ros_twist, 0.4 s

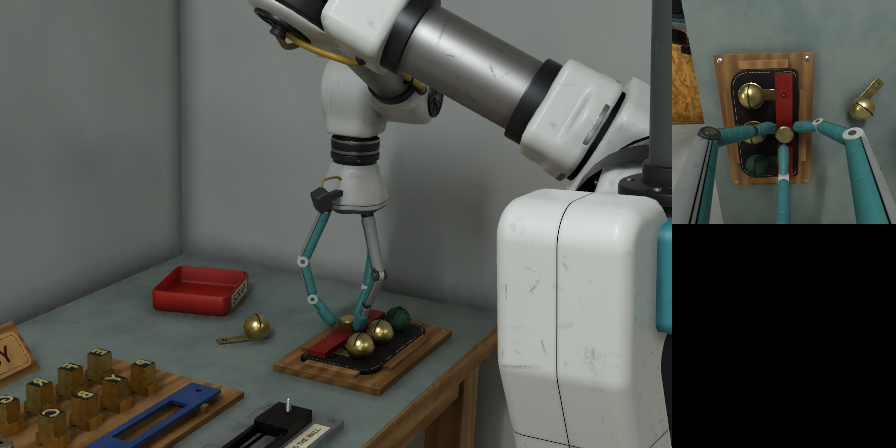R 536 -400 44, 0 0 -100, 92 -40 0, 30, tips 0 -21 199, 19 10 199, -19 10 199. Base. Camera -209 690 534, 56 -79 -27, -81 -58 3

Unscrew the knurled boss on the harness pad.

twist: {linear: {x: 0.001, y: 0.001, z: -0.002}, angular: {x: 0.00, y: 0.01, z: -0.37}}
gripper: {position: 0.030}
thumb: {thumb_x: 0.000, thumb_y: 0.000, thumb_z: 0.000}
index: {index_x: 0.000, index_y: 0.000, index_z: 0.000}
middle: {middle_x: 0.000, middle_y: 0.000, middle_z: 0.000}
cmd_vel: {linear: {x: 0.000, y: 0.000}, angular: {z: 0.000}}
